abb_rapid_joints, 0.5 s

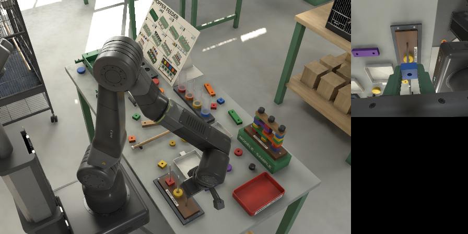R joints 39 21 106 16 68 40, 291 -198 165, -2 35 -94, -100 -5 0, 26. Torso joints 464. Base. Camera -89 -707 1143, 37 60 -71, 86 -51 1
MoveAbsJ [39.4,20.9,105.6,16.0,68.2,39.8], vmax, fine, tool0;
g_MoveTo 25.7;
Set_torso [463.8];
Set_base [0.0,0.0,0.0];

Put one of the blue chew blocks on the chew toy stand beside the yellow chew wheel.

MoveAbsJ [36.8,21.9,107.4,16.3,65.6,39.3], vmax, fine, tool0;
g_MoveTo 0.4;
